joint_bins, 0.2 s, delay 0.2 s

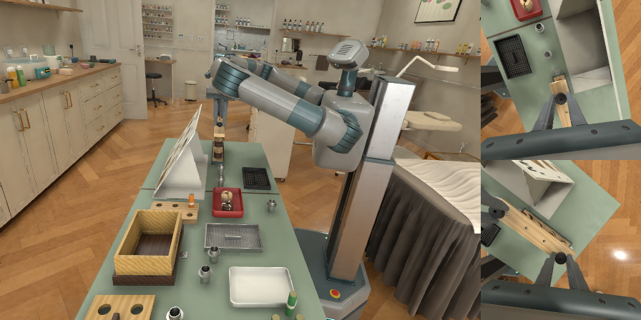R joints 107 32 -90 94 -75 98 -161, 619 -163 197, -1 0 -100, 69 -72 0, 28. L joints 112 17 -96 94 111 -89 173, 574 10 197, 0 0 -100, 99 12 0, 28. Torso joints 538. Base. Camera 276 1200 580, 14 -90 -42, -98 -19 9

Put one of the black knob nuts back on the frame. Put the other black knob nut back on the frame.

127 128 127 129 127 127 129 40 129 128 125 129 129 131 128 43 128 128 128 128
